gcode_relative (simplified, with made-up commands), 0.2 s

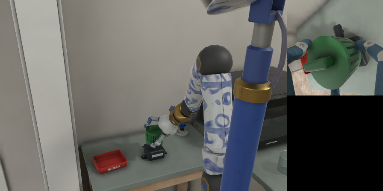R 503 -129 968, 62 17 -77, -74 -21 -64, 88, tips 0 -57 147, 44 25 146, -42 24 146. Base. Camera -265 539 1622, 72 -57 -41, -62 -79 0

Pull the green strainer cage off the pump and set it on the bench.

G91 G1 X0.2 Y-0.1 Z1.0 A0.0 B0.0 C0.0 S69.5
M100 (thumb) 0.0 22.0 -5.2
M100 (index) -25.6 -14.5 -11.6
M100 (middle) 25.8 -14.5 -12.6
